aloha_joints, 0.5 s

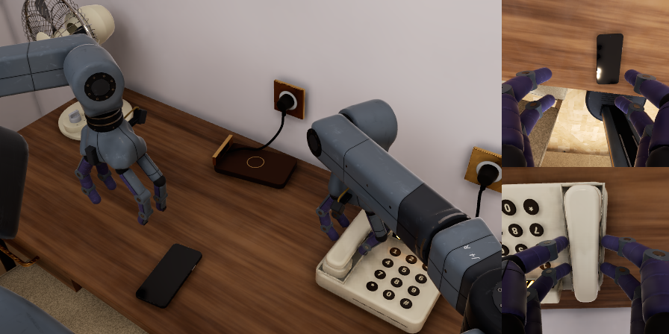R joints 88 18 -95 77 89 -83 -30, 715 5 78, 0 0 -100, 0 100 0, 44, tips 22 -32 176, 22 32 176, -22 32 176, -22 -32 176. L joints 2 103 -1 117 -78 84 -57, 461 358 187, 0 0 -100, 11 -99 0, 101, tips 22 64 176, 22 -57 176, -22 -57 176, -22 57 176. Torso joints 557. Camera 28 -284 874, 60 47 -65, 59 -81 -4
[0.029, 1.806, -0.024, 2.049, -1.362, 1.472, -1.002, 0.67, 0.022, 0.064, 0.176, 0.022, -0.057, 0.176, -0.022, -0.057, 0.176, -0.022, 0.057, 0.176, 1.527, 0.306, -1.660, 1.341, 1.555, -1.457, -0.531, 0.29, 0.022, -0.032, 0.176, 0.022, 0.032, 0.176, -0.022, 0.032, 0.176, -0.022, -0.032, 0.176, 0.557]

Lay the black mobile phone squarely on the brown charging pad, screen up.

[-0.386, 2.067, 0.135, 2.080, -1.284, 1.106, -0.838, 0.55, 0.022, 0.054, 0.176, 0.022, -0.053, 0.176, -0.022, -0.053, 0.176, -0.022, 0.053, 0.176, 1.550, 0.322, -1.641, 1.369, 1.569, -1.486, -0.520, 0.59, 0.022, -0.054, 0.176, 0.022, 0.055, 0.176, -0.022, 0.055, 0.176, -0.022, -0.055, 0.176, 0.558]
